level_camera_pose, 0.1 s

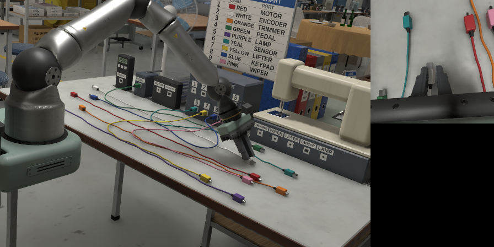R 271 532 1354, 53 83 -18, -67 28 -68, 14. Base. Camera 1364, 4 32 95, 99 -14 0
R568633588553583482433528432014 B500500500

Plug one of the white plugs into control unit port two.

R568631590547585476431518430028
